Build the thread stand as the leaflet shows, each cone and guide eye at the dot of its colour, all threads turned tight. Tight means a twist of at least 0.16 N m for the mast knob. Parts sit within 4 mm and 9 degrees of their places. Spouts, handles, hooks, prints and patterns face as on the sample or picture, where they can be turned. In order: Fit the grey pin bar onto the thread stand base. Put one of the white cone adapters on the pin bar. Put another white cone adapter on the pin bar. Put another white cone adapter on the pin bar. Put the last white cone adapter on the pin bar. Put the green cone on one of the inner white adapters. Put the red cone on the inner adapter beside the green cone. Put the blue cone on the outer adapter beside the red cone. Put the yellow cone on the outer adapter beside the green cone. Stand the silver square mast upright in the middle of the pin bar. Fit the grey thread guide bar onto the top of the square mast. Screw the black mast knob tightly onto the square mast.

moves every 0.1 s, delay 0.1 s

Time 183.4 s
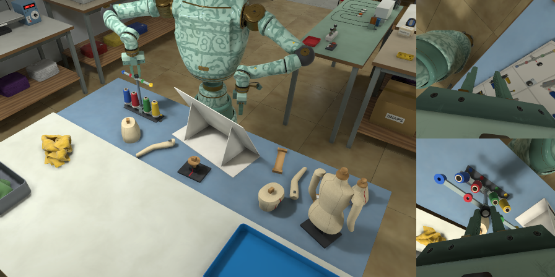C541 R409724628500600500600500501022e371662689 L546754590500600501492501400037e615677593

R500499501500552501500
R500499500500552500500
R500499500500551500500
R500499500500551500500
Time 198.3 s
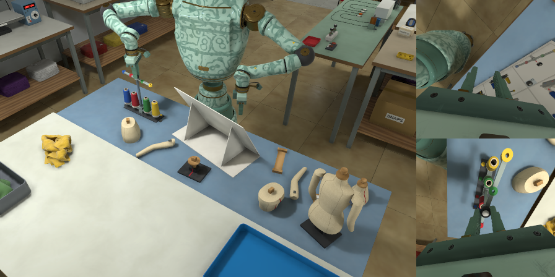C541 R409724628500600500483500402022e371661688 L546754590500600501492501400037e615676593

hold
R500499501500501500513
hold
hold
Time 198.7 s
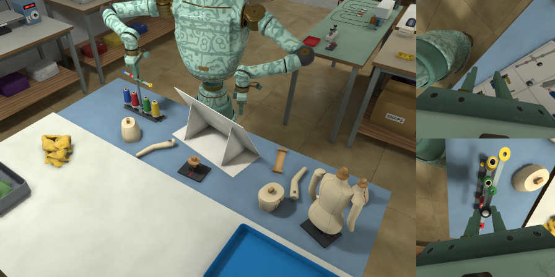C541 R409724628500600500481500402035e371661688 L546754590500600501492501400037e615676593

R500500500
R500500500500488500500
R500500500500467500500
R500500500500453500500
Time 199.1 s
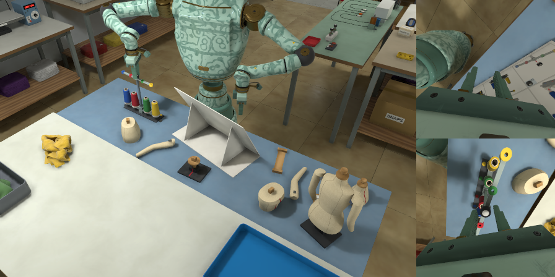C541 R409724628500600500495500400035e371661688 L546754590500600501492501400037e615676593

R500500501501448500500
R500499501500447500500
R500499500500448500500
R500499500500448500500
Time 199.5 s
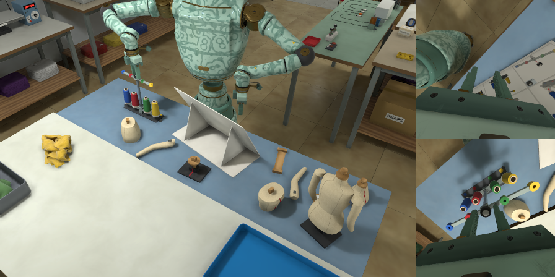C541 R409724628500600500567500426035e371662688 L546754590500600501492501400037e615676593

R500500500500448500500
R500500501500448500500
R501499501500448500500
R501500501500448500500
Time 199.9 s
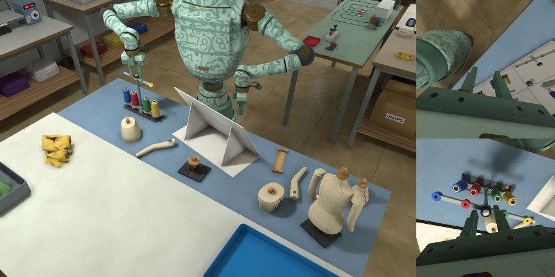C541 R409724628500600500600500505035e371663689 L546754590500600501492501400037e615676593

R500500500500448500500
R500499500500460500500
R500500500500481500500
R500500500500495500500
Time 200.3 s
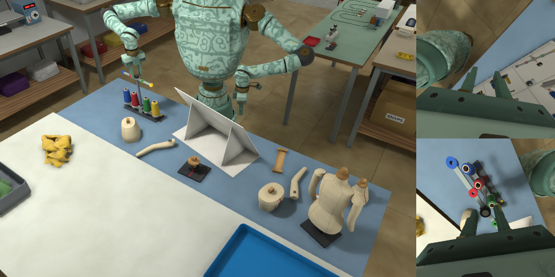C541 R409724628500600500582500558035e371664689 L546754590500600501492501400037e615676593

hold
R500499500500500500465
hold
hold
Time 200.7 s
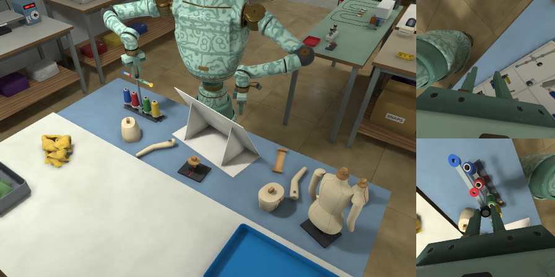C541 R409724628500600500581500558022e371664689 L546754590500600501492501400037e615676593

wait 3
R500500501500518500500
R500500501500532501500
R500500500500524501500
hold
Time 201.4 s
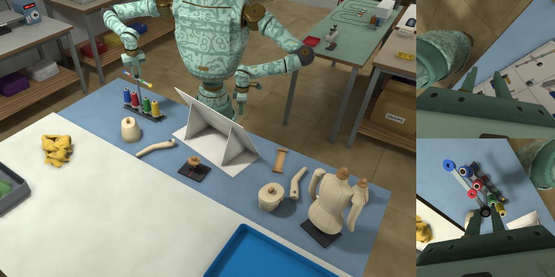C541 R409724628500600500593500538022e371664689 L546754590500600501492501400037e615676593

hold
hold
R500500501500494500500
R500500501500489500500
